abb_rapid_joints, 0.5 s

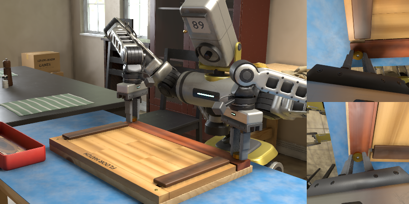R joints 146 34 -125 117 -48 75 143, 342 -130 914, 0 0 -100, 98 19 0, 27. L joints 119 69 -95 111 -72 106 -156, 372 314 915, 0 0 -100, -34 -94 0, 27. Torso joints 225. Base. Camera 1230 859 1287, -69 -69 -23, -71 71 1
T_ROB_R: MoveAbsJ [146.2,33.8,-124.6,117.4,-48.5,74.9,142.7], vmax, fine, tool0;
T_ROB_R: g_MoveTo 27.0;
T_ROB_L: MoveAbsJ [118.6,68.8,-95.2,111.0,-72.3,106.3,-155.6], vmax, fine, tool0;
T_ROB_L: g_MoveTo 26.9;
Set_torso [224.9];
Set_base [0.0,0.0,0.0];

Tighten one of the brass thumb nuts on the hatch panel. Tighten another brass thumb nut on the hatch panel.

T_ROB_R: MoveAbsJ [144.6,34.7,-122.7,117.5,-49.4,76.0,135.8], vmax, fine, tool0;
T_ROB_R: g_MoveTo 42.0;
T_ROB_L: MoveAbsJ [118.7,68.8,-95.3,110.9,-72.3,106.1,-147.8], vmax, fine, tool0;
T_ROB_L: g_MoveTo 41.9;
